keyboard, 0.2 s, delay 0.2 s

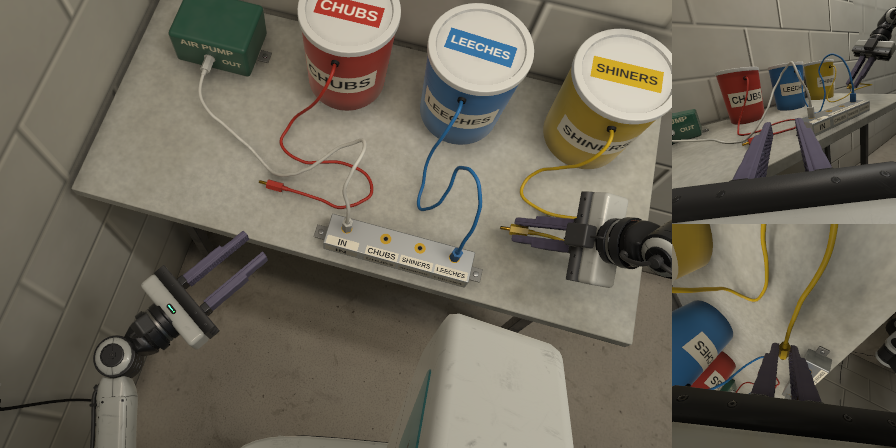R 307 981 354, -48 79 37, -18 33 -93, 16. L -133 994 326, 74 -1 67, 67 1 -74, 36. Base. Camera 1065, 0 94 35, 100 0 0

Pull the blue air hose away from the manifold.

R> a16 r9 w4 i5 q3 l5 x16
